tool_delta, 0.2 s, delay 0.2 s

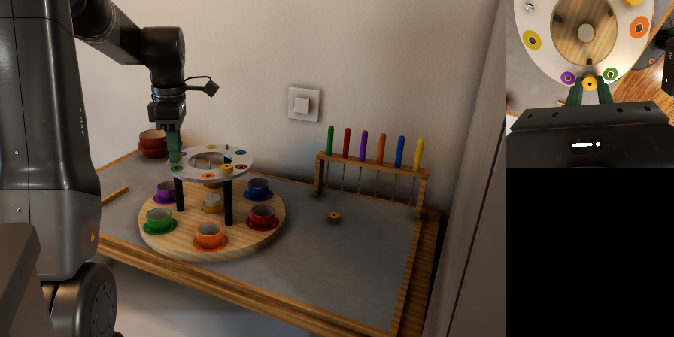R -170 337 801, 0 100 0, 3 0 -100, 24. Base. Camera 511, 0 42 91, 100 1 0

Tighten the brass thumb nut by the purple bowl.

R501500500500501604492 B500500500
